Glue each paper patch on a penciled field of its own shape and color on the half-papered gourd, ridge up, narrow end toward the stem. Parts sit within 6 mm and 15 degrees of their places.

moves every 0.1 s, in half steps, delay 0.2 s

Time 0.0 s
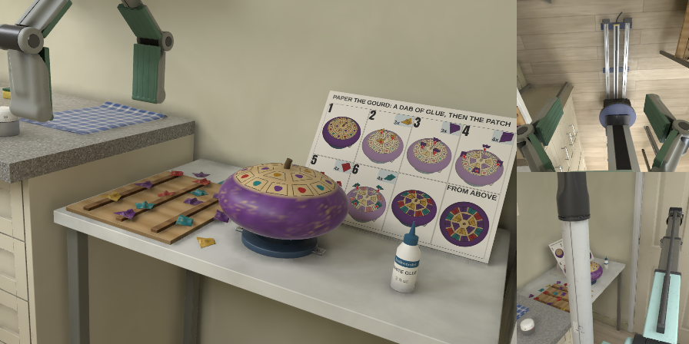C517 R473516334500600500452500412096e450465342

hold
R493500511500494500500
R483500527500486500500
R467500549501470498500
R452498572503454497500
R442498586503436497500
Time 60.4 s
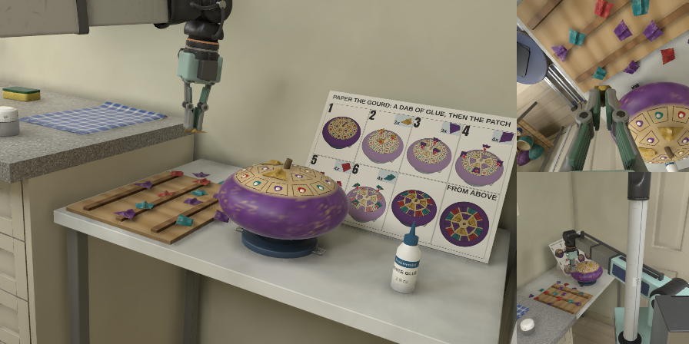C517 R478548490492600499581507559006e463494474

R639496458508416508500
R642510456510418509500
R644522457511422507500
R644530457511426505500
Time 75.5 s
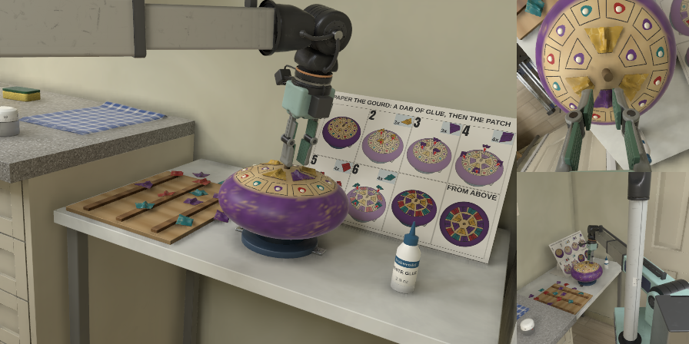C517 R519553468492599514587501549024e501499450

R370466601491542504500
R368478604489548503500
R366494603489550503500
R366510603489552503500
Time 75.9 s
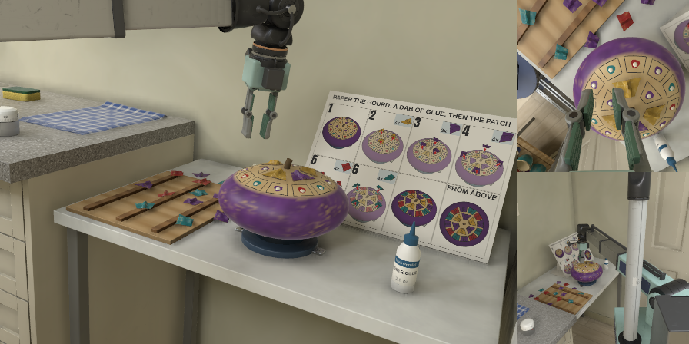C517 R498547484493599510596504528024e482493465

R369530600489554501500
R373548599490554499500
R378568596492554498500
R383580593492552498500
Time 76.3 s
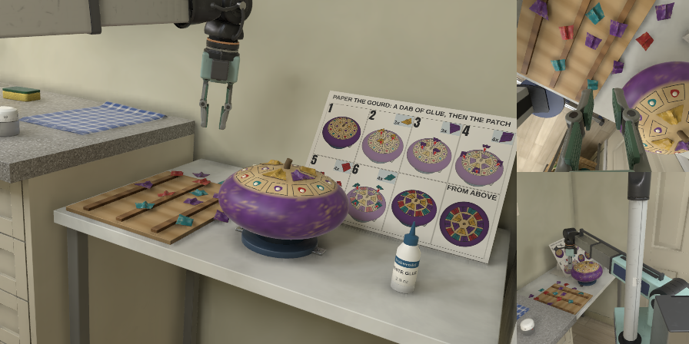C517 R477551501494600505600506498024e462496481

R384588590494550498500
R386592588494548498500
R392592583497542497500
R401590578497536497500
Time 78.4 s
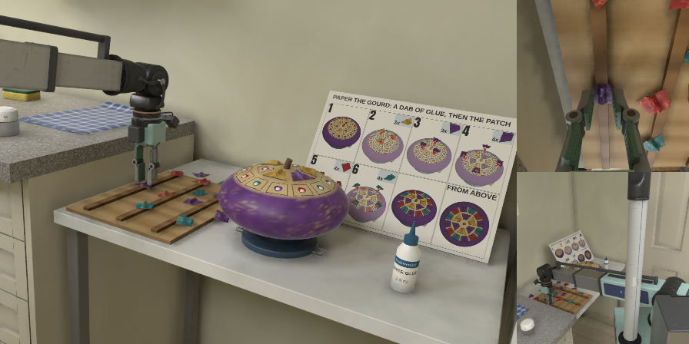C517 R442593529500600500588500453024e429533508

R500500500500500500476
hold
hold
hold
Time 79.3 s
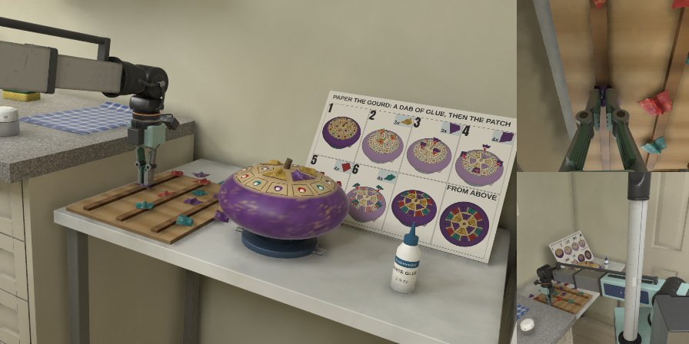C517 R442593529500600500588500453006e428532508

R553424454501520496500
R582424430503532495500
R599432414503542495500
R612438405504552493500
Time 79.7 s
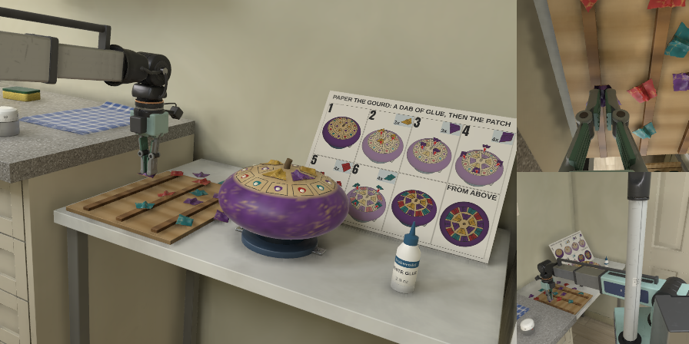C517 R447583524502600501585499447006e433523502

R615442400504558493500
R617444400504562491500
R615444400504564491500
R617444400504564491500
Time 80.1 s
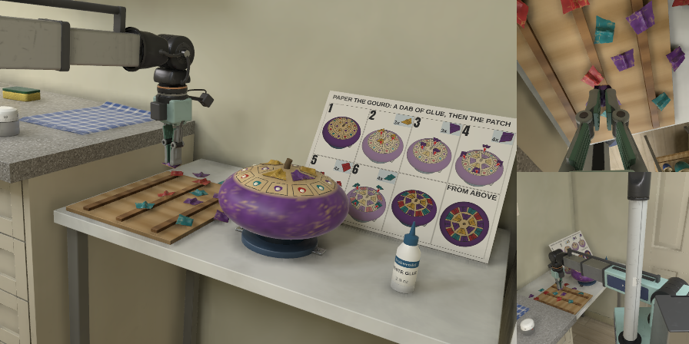C517 R465572509505600502566498425006e447514487

R617444400504564491500
R617446398504562491500
R617448398504558491500
R615456400504550491500
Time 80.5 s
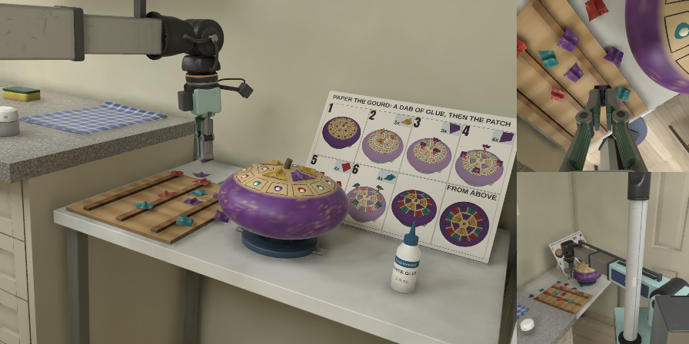C517 R484563493511599502535498406006e460506474

R611468407504542493500
R589494428502528494500
R565516451501516496500
R538528475501508498500
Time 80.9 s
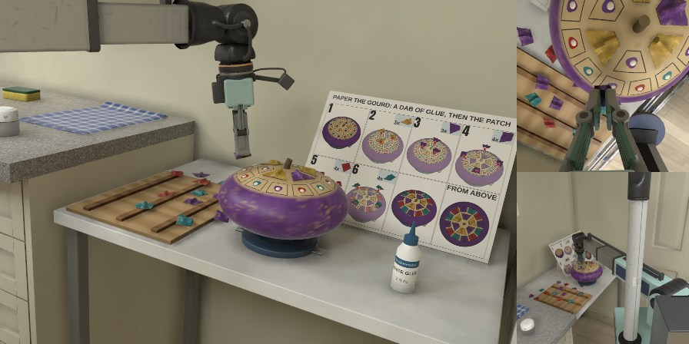C517 R502556477516599501508500400006e474502461

R520524489
R507516496
R502510501
hold
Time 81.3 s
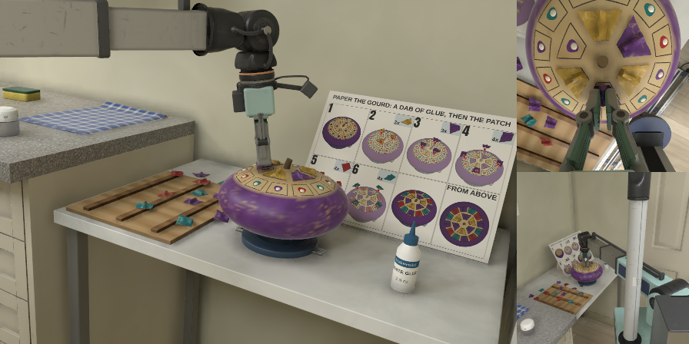C517 R509560472517599501503500400006e478505459

hold
R500502500500500500518
hold
hold
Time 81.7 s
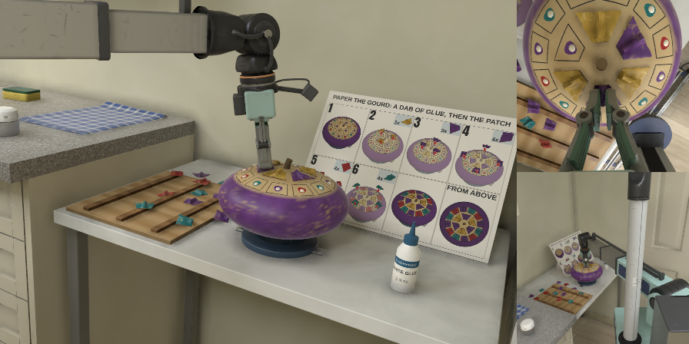C517 R509561472517599501503500400006e478505459

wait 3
R500500500
hold
R499496502
R493484511500498500500
R485472527500496500500
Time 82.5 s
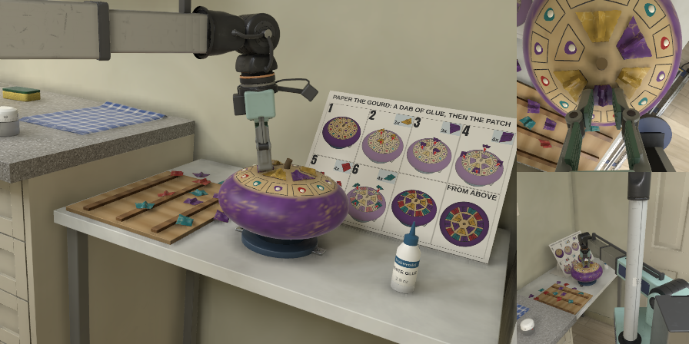C517 R509561472517599501503500400024e478505459

R470472560498486501500
R457482594497472503500
R447498625495458505500
R443510640493446504500
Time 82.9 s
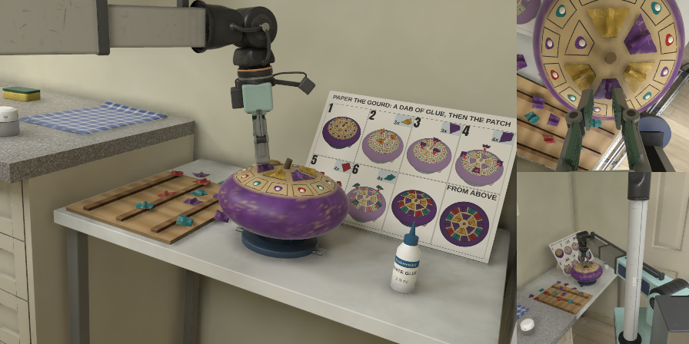C517 R506557478516599501507500400024e475502465

R441518646492436506500
R441524646492430506500
R444530645492426506500
R444534643492424506500
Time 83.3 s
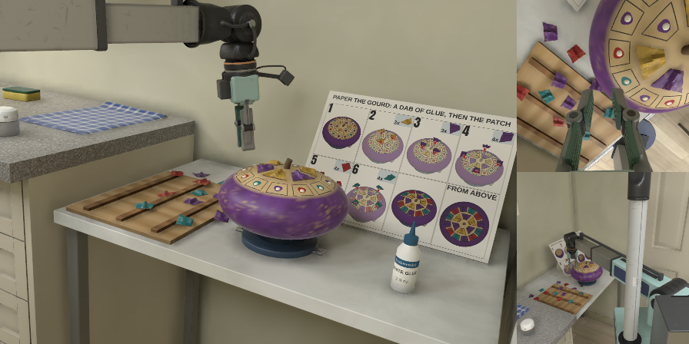C517 R497558500513599501537496407024e470504486

R445538641492422506500
R445542639494420509500
R446546637494420509500
R446550637494422507500
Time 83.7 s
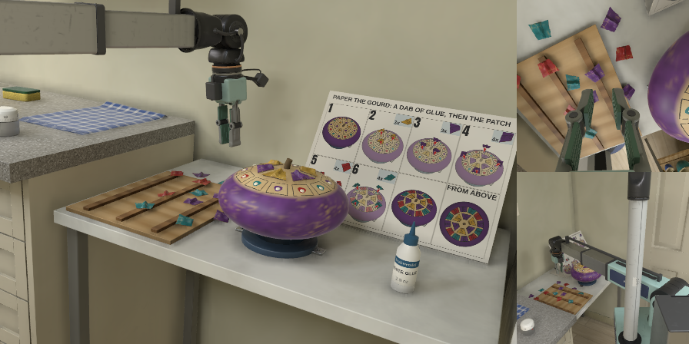C517 R488564523509600501572494431024e465508507

R446554637494426507500
R446558637496430507500
R447558633497438505500
R452560622497448505500
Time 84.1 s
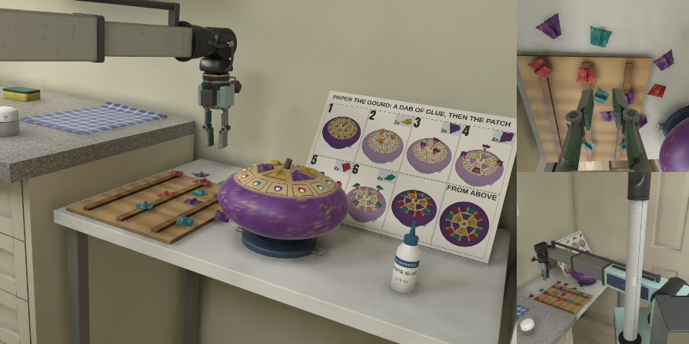C517 R479572546504600500595496468024e461516528

R461556595499462504500
R475550566499474502500
R487534536499486502500
hold
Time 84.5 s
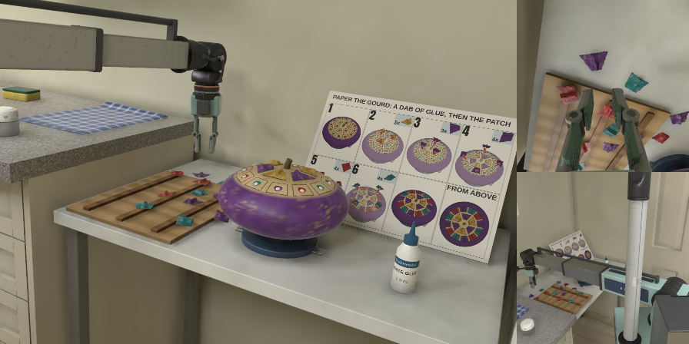C517 R472582564502600499600498496024e457524545

hold
hold
hold
R500514500502498501500
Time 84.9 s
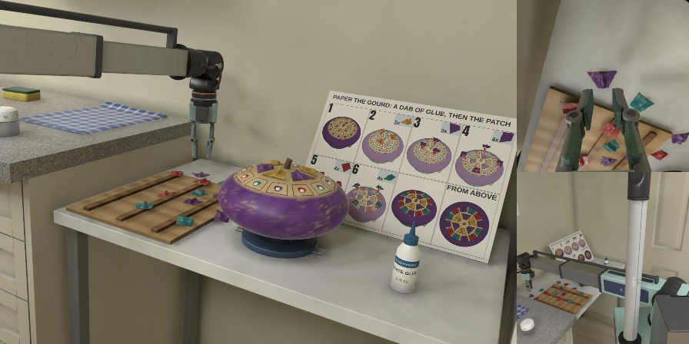C517 R471585568501600499600499501024e456526547

R501530498
R501550498
R501560498502498501500
R500556500
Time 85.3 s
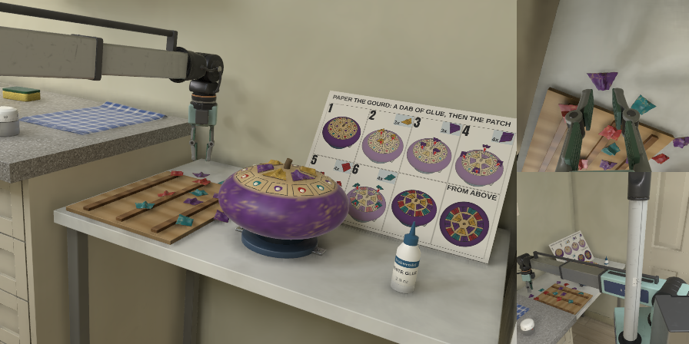C517 R471589567501600500600499502024e457530547

R500546500
hold
R500512500
hold
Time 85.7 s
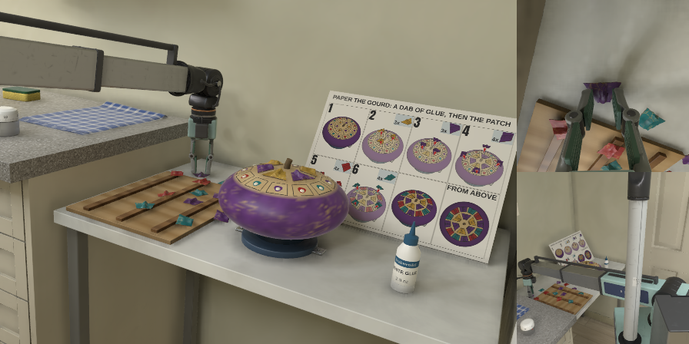C517 R471597567501600500600499502024e457537546

R500502500499500502476
hold
hold
hold
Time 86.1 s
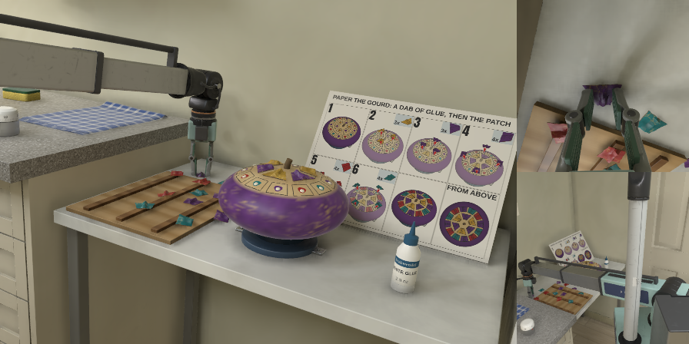C517 R471597567500600500600500502015e457537547

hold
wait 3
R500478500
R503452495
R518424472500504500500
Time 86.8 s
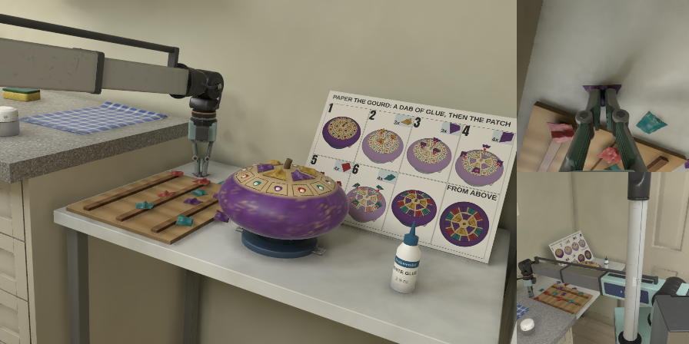C517 R471597567500600500600500502006e457537547

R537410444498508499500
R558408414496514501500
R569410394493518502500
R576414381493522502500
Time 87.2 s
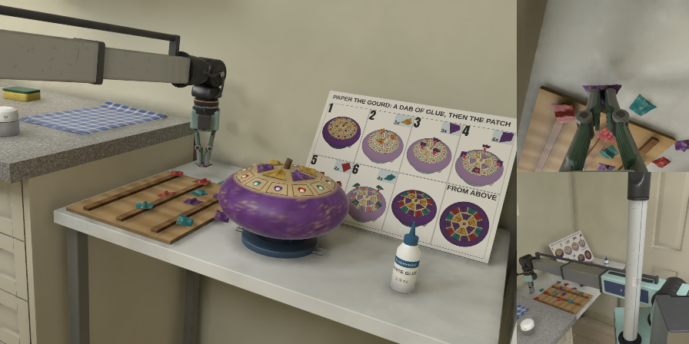C517 R474586562500600500600500500006e461525540

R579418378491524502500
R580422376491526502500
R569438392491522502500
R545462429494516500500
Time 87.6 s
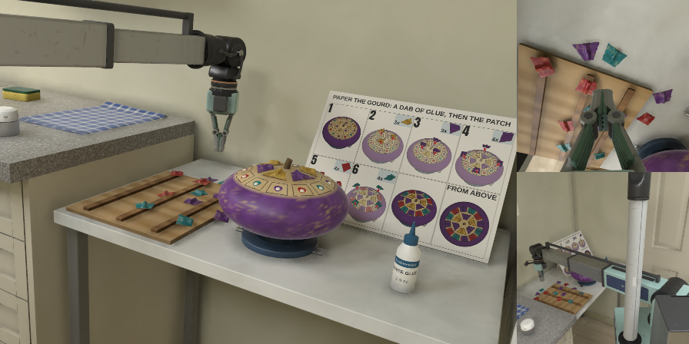C517 R486571543499600496599501488000e473513524

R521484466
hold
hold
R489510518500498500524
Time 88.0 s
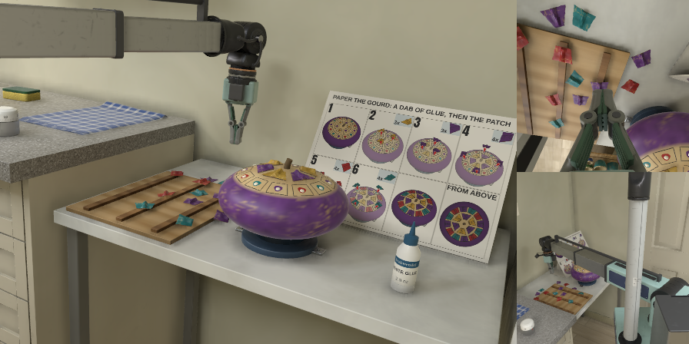C517 R494565532497600493598501479000e478509517

R475524539502494501500
R455544571504488499500
R440560594507482498500
R431572608509478498500
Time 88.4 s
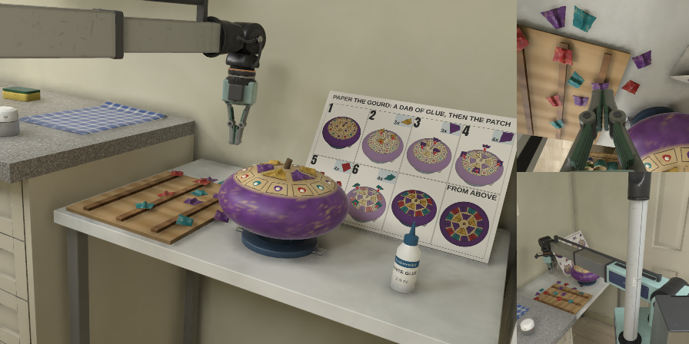C517 R492567535498600494598501481019e475511522

R430576610509478498500
R442570586507482498500
R460560560505488497500
R477538533
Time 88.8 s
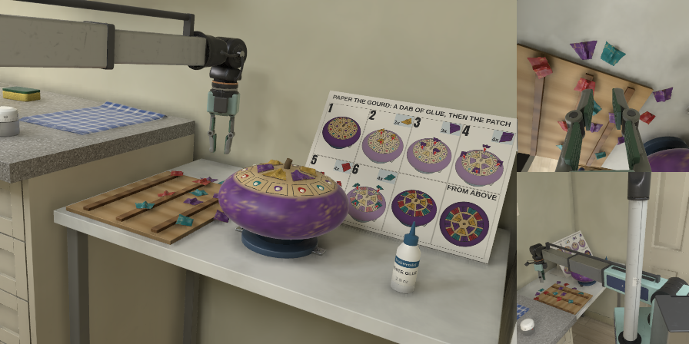C517 R481578552499600498600501492024e465522535

hold
hold
hold
hold
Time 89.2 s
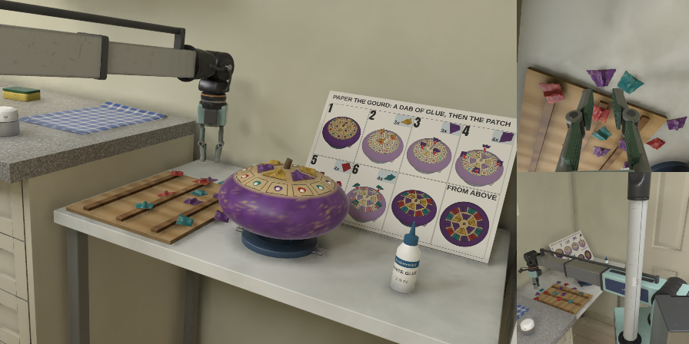C517 R477585558500600499600499496024e462526538

R500514500
R500530500500498500500
R500550500
R500560500502498501500
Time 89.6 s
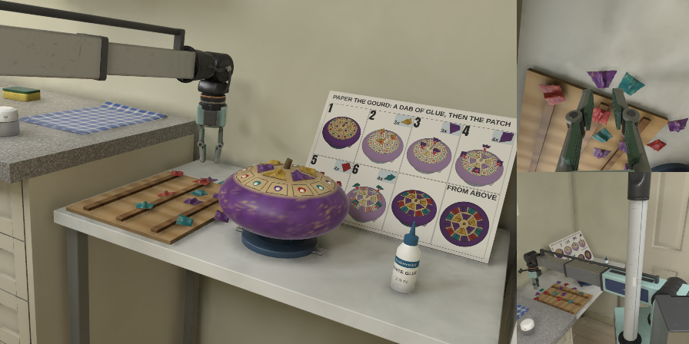C517 R477587558500600499600500496024e462528538

R500558500502498501500
R500546500
R500528500
hold
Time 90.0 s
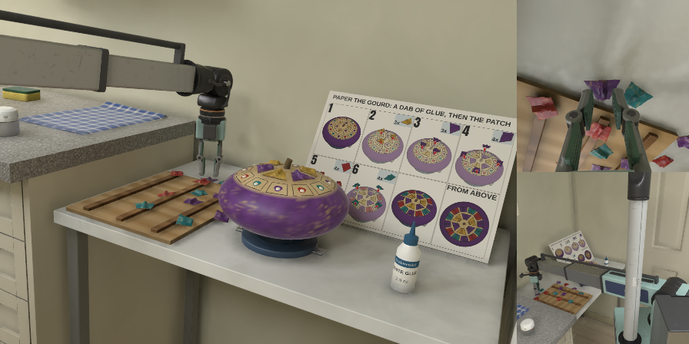C517 R477596558500600500600500497024e462536538

hold
hold
R500500500500500500476
hold
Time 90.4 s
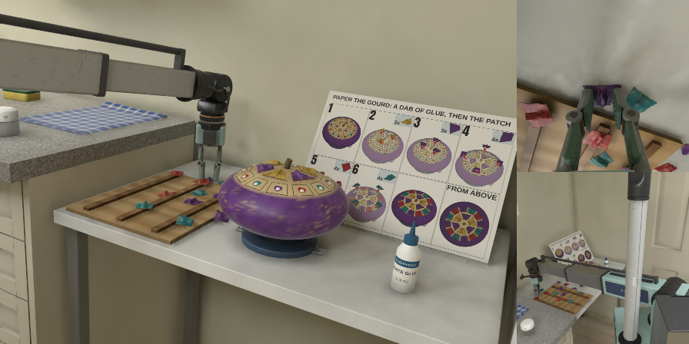C517 R477597558500600500600500498024e462537538

hold
hold
hold
hold
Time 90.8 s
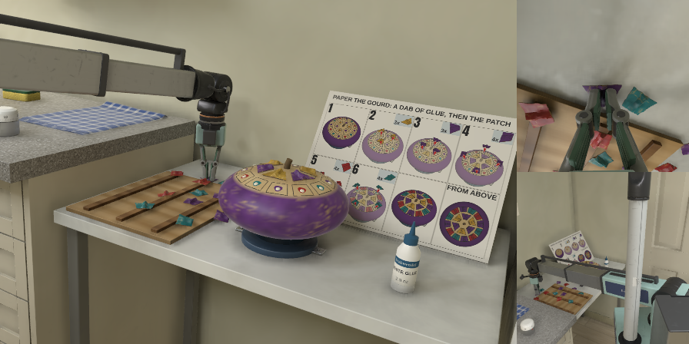C517 R477597558500600500600500498006e462537538

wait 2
R500476500
R503450495
R520420472498504501500
R538406442496510501500
R558400412495516503500
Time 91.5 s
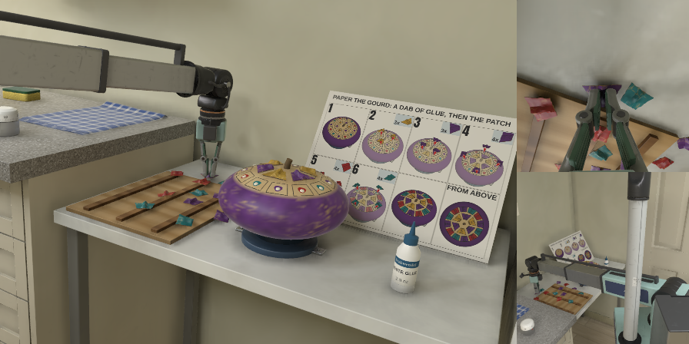C517 R478591557500600500600500497006e463532537

R569402392493520502500
R576406381491522502500
R580412376491524502500
R583418373489526501500
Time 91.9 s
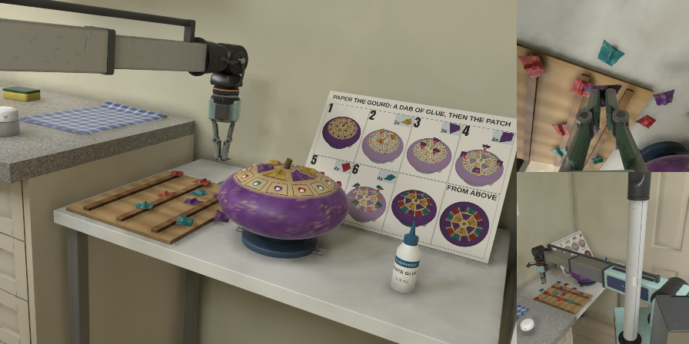C517 R488575541499600497599501487006e472517524

R585424371489528503500
R586432367489530503500
R589442366489528503500
R590452362489528501500
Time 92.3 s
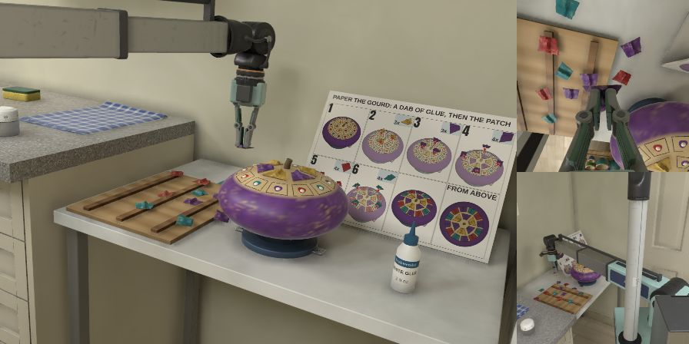C517 R501562520496600492596501472006e485506508

R592464361491526502500
R590476360491522502500
R584490367493518502500
R563512392494512500500
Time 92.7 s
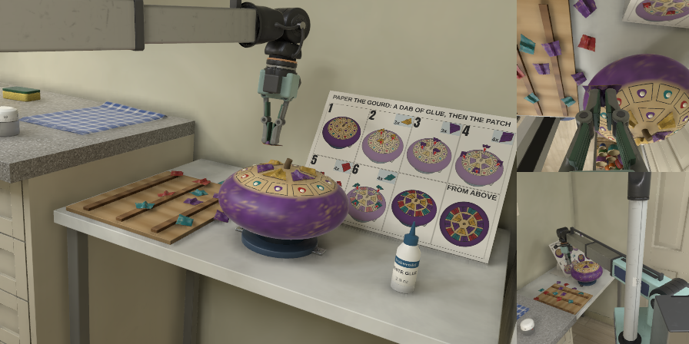C517 R516555498493599488591501458006e500500490

R543532422496508499500
R520536456
R507528479
R502518492
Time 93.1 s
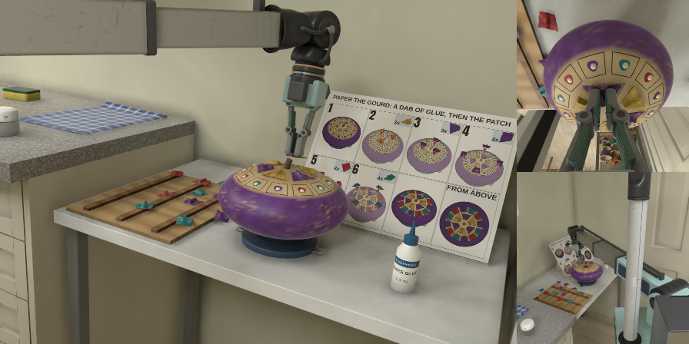C517 R524559483492599486588500453006e508503478

hold
R500506500
hold
hold
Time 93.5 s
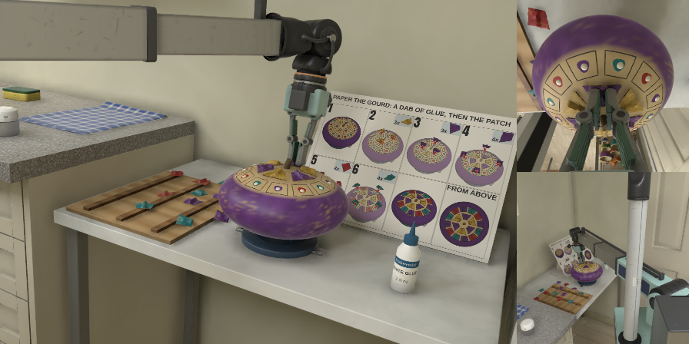C517 R525561482493599485588500453006e508505477

R500502500500500500518
hold
hold
hold
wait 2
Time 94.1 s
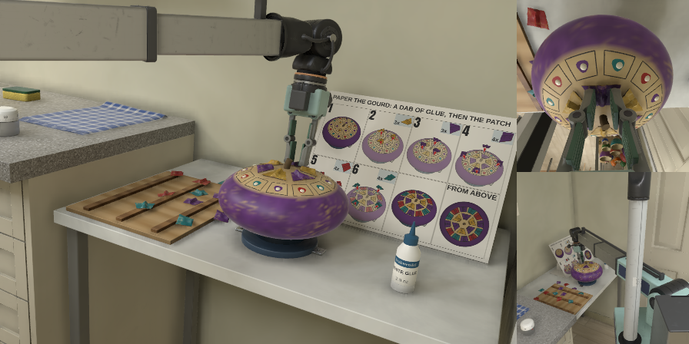C517 R525561482493599485588500453024e508505477

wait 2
R499500502
hold
R496490507
R490476516
R468470537502496501500
R437478566504492499500
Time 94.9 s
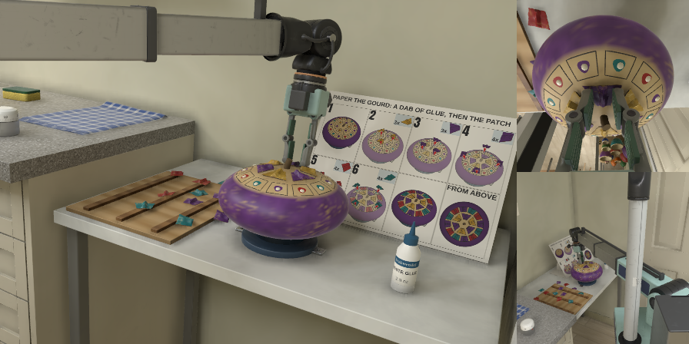C517 R524560482492599485588500453024e507504478

R408498592509486498500
R390516606512482495500
R383536610514480495500
R381552609516478496500
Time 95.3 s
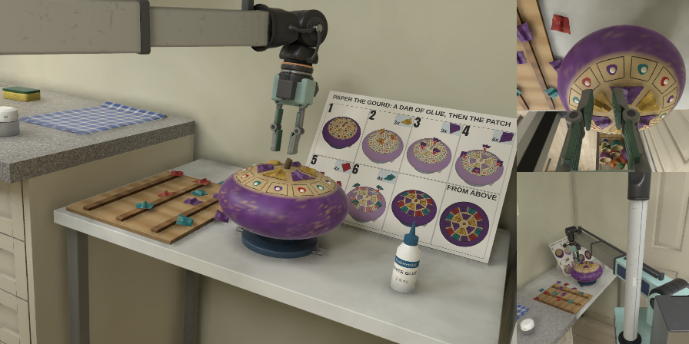C517 R514557493494599488590500457024e495502487

R391572600516478496500
R405592587514480495500
R427596568511484497500
R451588545509488498500
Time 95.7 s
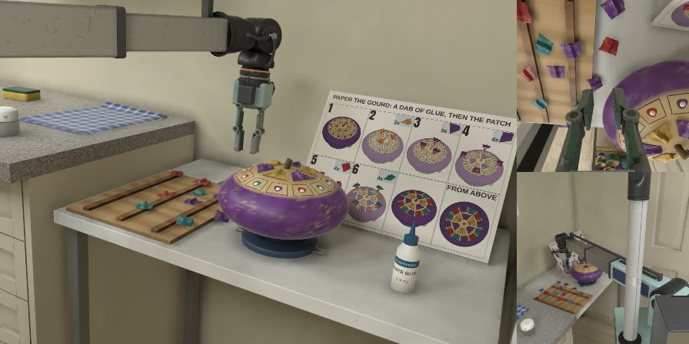C517 R496566511498600495595501469024e477511498

R473564526
R487538511
hold
hold
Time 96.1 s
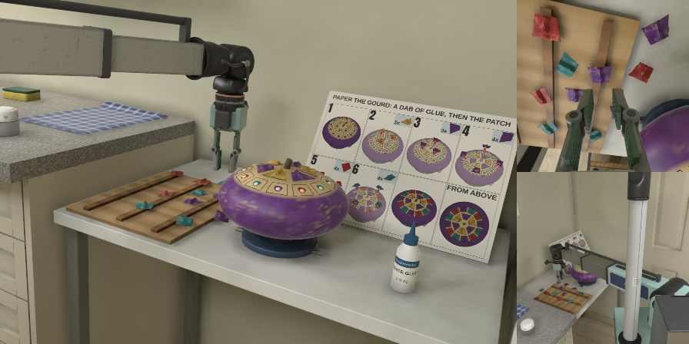C517 R488580518499600499597500475024e470522501

hold
hold
R501514498500498500500
R501530498501498498500
R501550498
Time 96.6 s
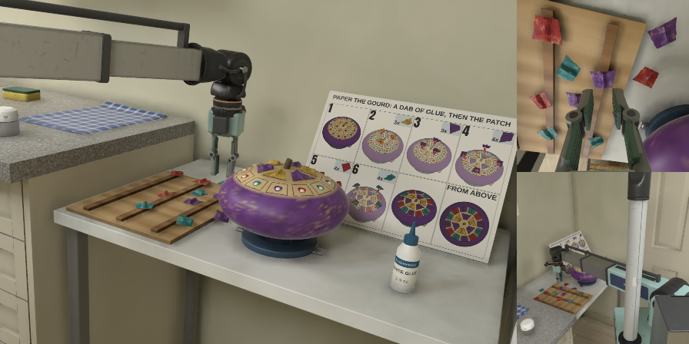C517 R487581518499600500597501475024e470523501

R500560500
R500556500
R500546500
R500528500
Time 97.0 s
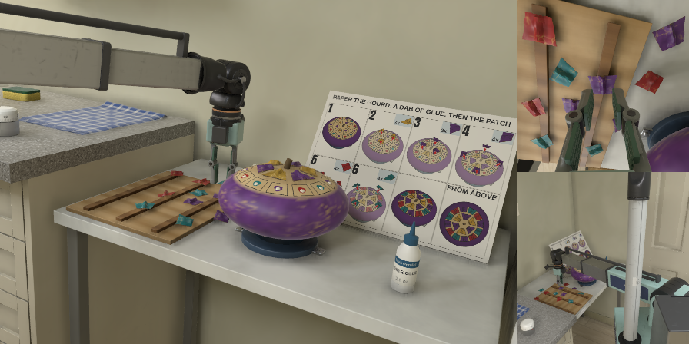C517 R487588518500600500597500476024e470530501

hold
hold
hold
R500500500500500500476
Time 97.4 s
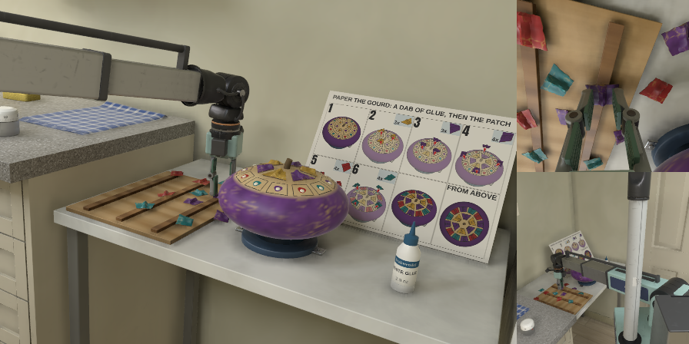C517 R488593518500600500597500476024e470533501

hold
hold
hold
hold
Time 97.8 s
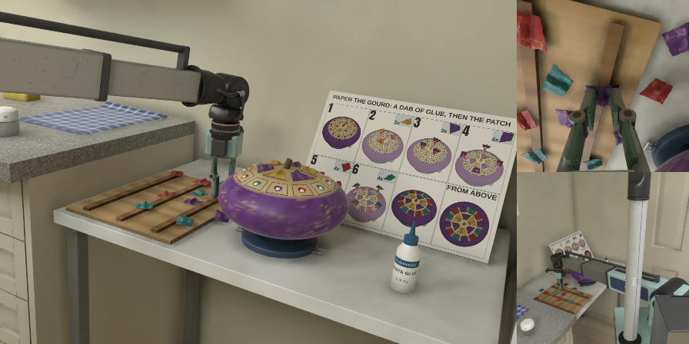C517 R488593518500600500597500476007e470533501

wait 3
R500476500
R502448499
R515410491493500502500
R532382481484498504500
